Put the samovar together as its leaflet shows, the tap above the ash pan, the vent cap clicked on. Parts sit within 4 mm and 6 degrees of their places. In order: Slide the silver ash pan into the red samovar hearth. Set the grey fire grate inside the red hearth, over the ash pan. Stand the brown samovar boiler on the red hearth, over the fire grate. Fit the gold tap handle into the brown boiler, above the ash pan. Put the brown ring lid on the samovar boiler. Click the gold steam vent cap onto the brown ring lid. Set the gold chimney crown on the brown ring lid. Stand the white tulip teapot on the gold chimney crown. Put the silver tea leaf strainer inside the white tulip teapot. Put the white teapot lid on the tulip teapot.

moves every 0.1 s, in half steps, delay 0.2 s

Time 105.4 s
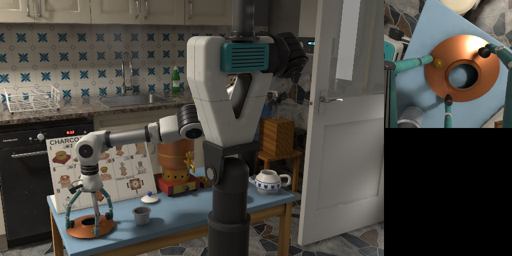C514 R412669555500600500453500588133t500458700i577544699m424544700e500577567

Rt500505500m500499500
Rt500503499i494497501m504497501
Rt500509498i486492503m513492503
R500498500t500515497i478488505m523487504
Rt500516497i477488505m524487504
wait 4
R500494500
R504476507
R509450515
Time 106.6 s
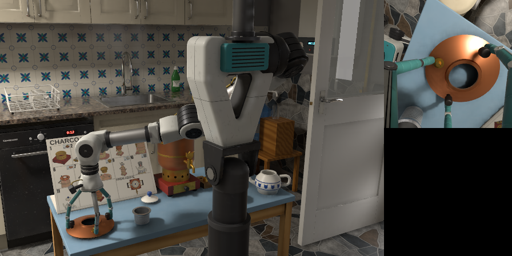C514 R413669555500600500453500588126t500463699i576543700m427542700e500577567

R519422535
R531402556
R539396572e543482575
R542394582e543478575
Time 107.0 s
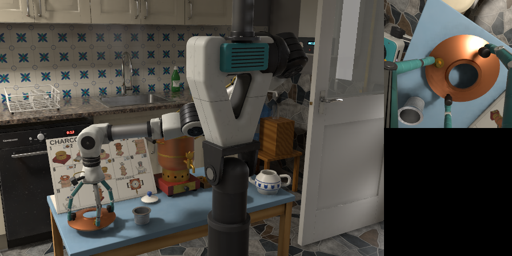C514 R414661559500600500453500588126t500463699i576543700m427542700e502576571

R544398584e542474570
R545398585502498499500e540466569
R545400585m523489503e539462565
R545400585e538460563
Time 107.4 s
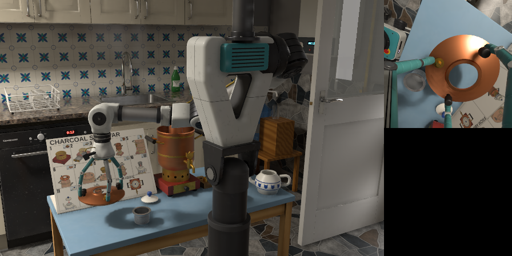C514 R421644573499600500453500588126t500463699i576543700m427542700e510573585

R544400588e538458559
R545402585
R545400585499498498500
R545402585e536432560
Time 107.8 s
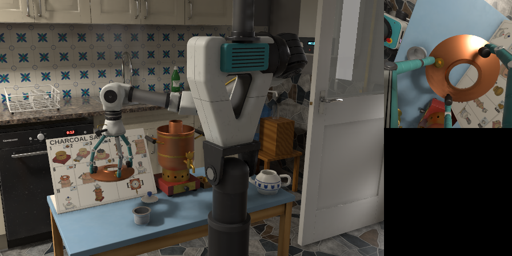C514 R429628588499600500453500588126t500463699i576543700m428542700e517567596

R543400586e539416565
R543400586i478488505m522490504e540410562
R543400586e543408556
R545400585502498499500e540414546
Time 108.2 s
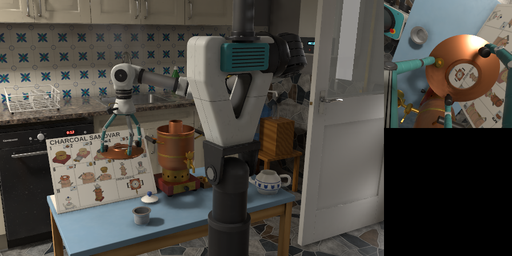C514 R437611603500600500452500588126t500463699i576543700m428542700e524556606

R546402584e545410543
R551404584e549414538
R558410584e556422534
R569416582e565428531
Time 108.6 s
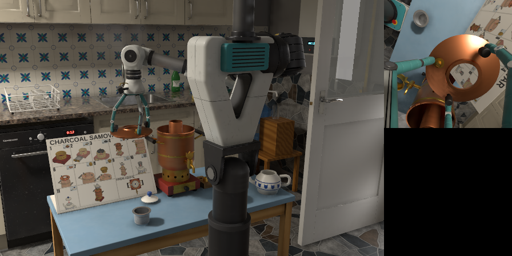C514 R444595618500600500451500587126t500463699i577543700m428543700e531541615

R583428579e578440528
R596444573
R610466562500498500500i478489504
R620490551
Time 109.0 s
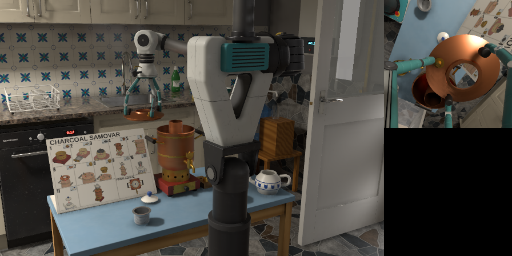C514 R456582633500600500451500587126t500463699i577543700m428543700e541528621

R620512540
R613528532
R585544521
R558554514
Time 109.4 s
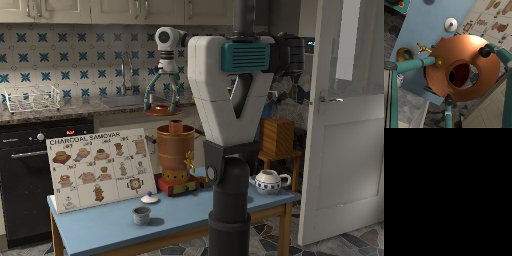C514 R476581642500600500450500587126t500463699i577543700m428543700e559527624

R528558504
R512552500
R501534495t500513498i478490504
hold
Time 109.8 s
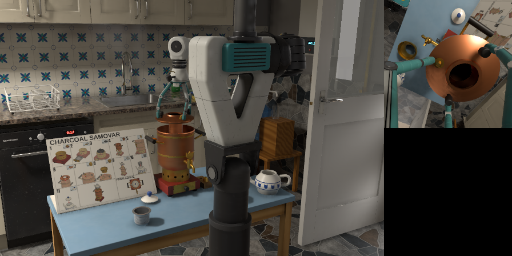C514 R486591645500600500450500587126t500463699i577543700m428543700e571531623

hold
R498496497503498501500
hold
hold
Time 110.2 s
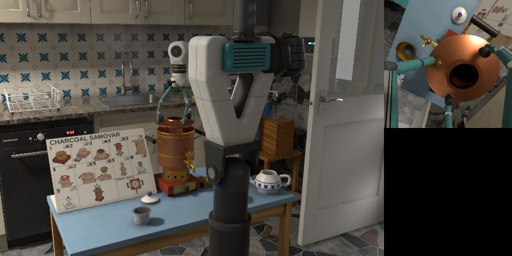C514 R487594645500600500450500587126t500463699i576544700m428543700e572533623

R501494497
R504496500
R507500500499500503500
R507504500
R504508500
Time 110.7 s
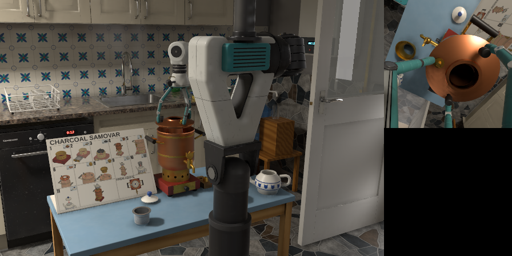C514 R487594645500600500449500586126t500463699i576544700m428543700e572533623

R502508499500498500500
R499510498
R498510497
R500510496
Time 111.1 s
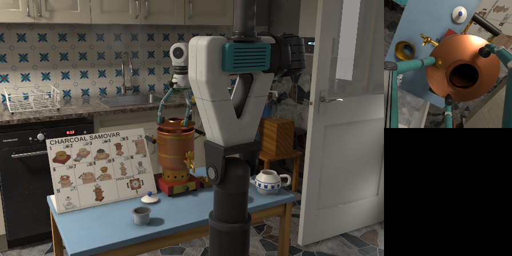C514 R488596646499600499449500586126t500463699i576544700m428542700e573534623

R500508496
R501508497
R501510497
R501510497
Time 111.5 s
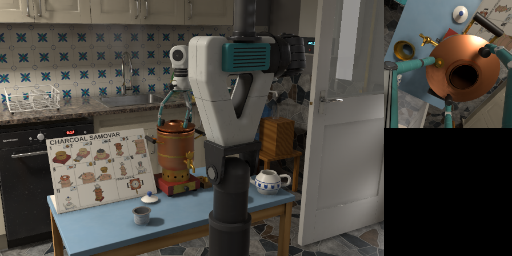C514 R488598646499600499449500586126t500463699i576544700m428543700e573535622

R500510496
R498508497
R498504497
R500496496
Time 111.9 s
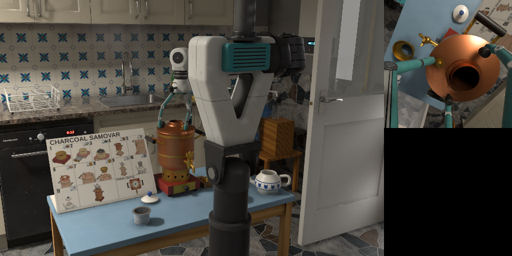C514 R488601646499600499449500586126t500463699i576544700m428543700e574536622

hold
hold
hold
hold
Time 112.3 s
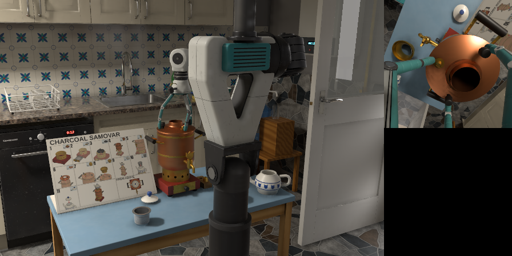C514 R488601646500600500449500586126t500463699i576544700m428542700e573536622

hold
Rt500511498i481491504m519491503
R498496497t500505499i492496502m508496502
Rt500499500i501500500m499500500
Rt500499500i501501500m499501500
Rt500498500i501501500m499501500
Rt500498500i501501500m499501500
R499496498t500496500i503502500m497502500
Rt500486500i505503500m492504500
Rt500475500
Rt500468500
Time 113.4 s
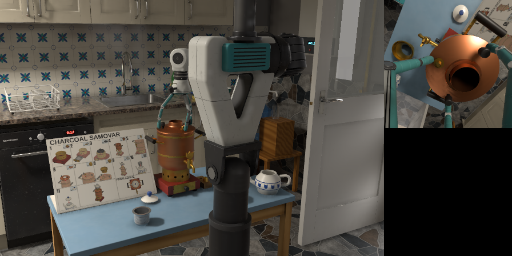C514 R487601646499600500449500586134t500459699i579546699m424544699e573536622

Rt500469500
Rt500470500
Rt500480500
hold
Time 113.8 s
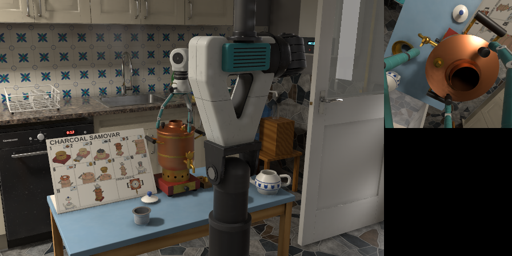C514 R487601646499600500449500586166t500424699i584548699m417548699e573536622

hold
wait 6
R500482496
R500462496
R501442497
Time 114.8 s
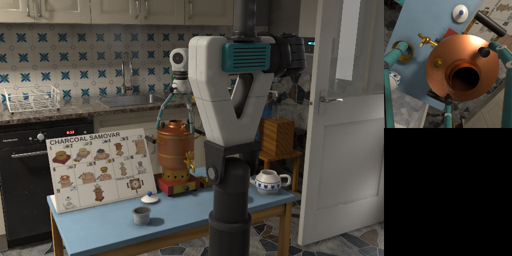C514 R487601646499600500449500586175t500404699i584548699m417548699e573536622

R501434497
R501446497
R500466496
hold
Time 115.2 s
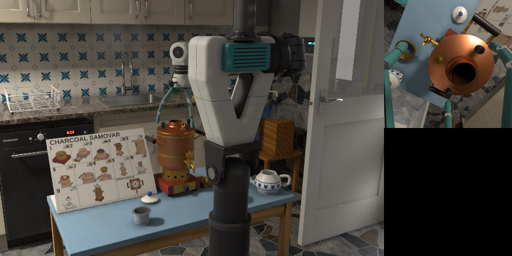C514 R488594646499600500449500586175t500404699i584548699m417548699e573533623

hold
hold
R513492502500510504500t500501500i498499500m501499500
R528486504499522510500t500507500i494496500m506496500
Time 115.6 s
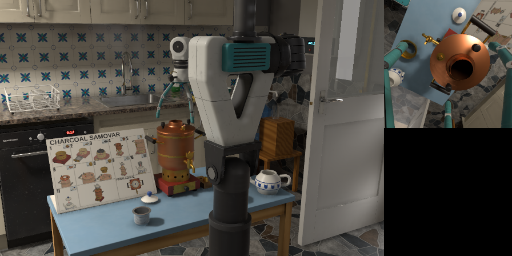C514 R488590646499600500449500586175t500404699i584548699m417548699e573531623

R547480509498532515500t500512500i489494500m511494500
R558478511498538520500t500512500i489494500m511494500
R564478513496542521500t500512500i490494500m510494500
R566482512496544521500t500512500i490494500m510494500
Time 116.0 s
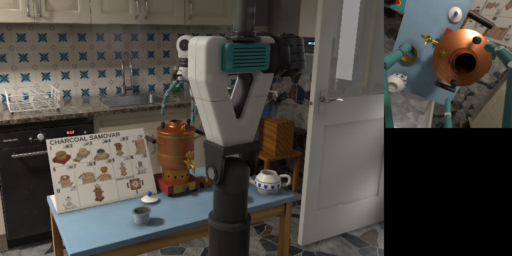C514 R492588647493600499460498592159t500414700i574543699m426543700e579531622

R566486512494544520500t500512500i490494500m510494500
R566492512494544520500t500512500i489494500m510494500
R564500513492542521500t500512500i489494500m510494500
R561510512489542521500t500512500i489494500m511494500
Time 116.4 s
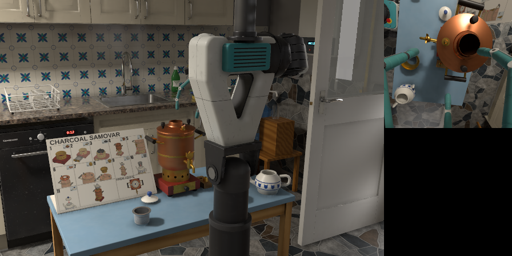C514 R503585650481598500485497599129t500429700i562536699m438535699e596532618

R557526510487542522500t500512500i489494500m511494500
R549538508487542522500t500512500i489494500m511494500
R541550506487540522500t500512500i490494500m511494500
R534554505485540521500t500512500i490494500m510494500
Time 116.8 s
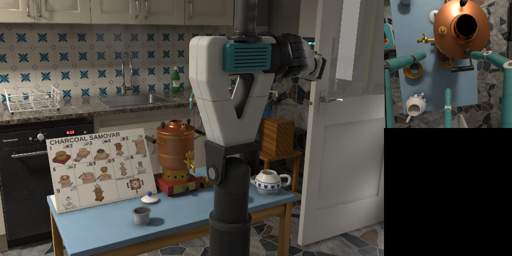C514 R512588653469595501510503599098t500445700i548528699m452528699e611533612

R528558504483540522500t500512500i490494500m510494500
R525560503483540522500t500512500i490494500m510494500
R522562501483540522500t500512500i490494500m510494500
R521562499480538521500t500512500i490494500m510494500
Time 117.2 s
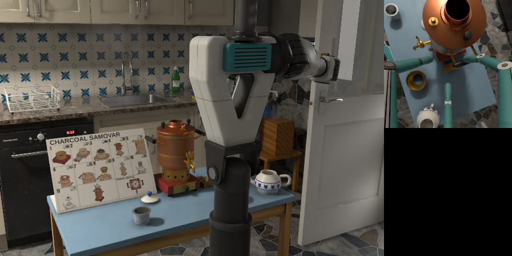C514 R517597654457590501533514593068t500461700i535521699m464520699e621535605

R516564500478538522500t500511500i490494500m510494500
R514564501478536522500t500505500i496497500m505498500
R514566501478536522500t500504500i496497500m504498500
R513564499477536523500t500504499i496498499m504498499
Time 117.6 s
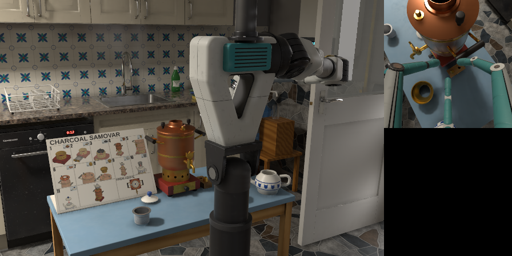C514 R520608655446584501550530581039t500476700i523513699m477513700e628536599

R512564497474536523500t500512497i486492496m514492496
R511564498474534523500t500502500i498499500m502499500
R512564500473534521500t500496501m498501501
R512566500471532522500
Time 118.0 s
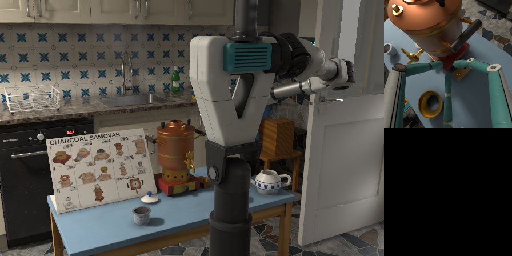C514 R522619655436577502560548564019t500484698i514508697m486508697e631539595

R512566500471532522500
R511568498471532522500
R511568498472532519500
R509570499471534518500e491550485
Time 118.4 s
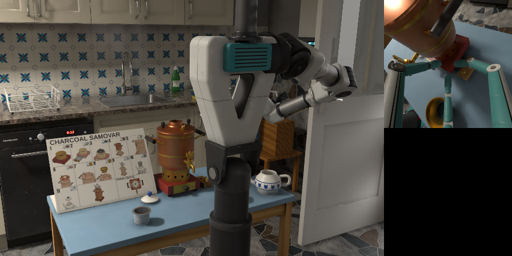C514 R523630655427568502563566542031t500478699i519511699m481511699e632545593

R509572499471536513500
R506574499471538510500
R504576495474538507500
R500572496476538503500
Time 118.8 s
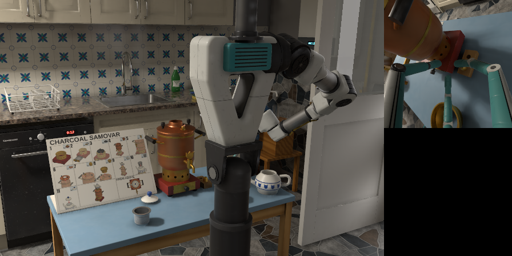C514 R525642656421562506562577517031t500478699i519511699m481511699e631552590

R495560499481536500500
R490546499485530498500
R490528499491520496500
hold
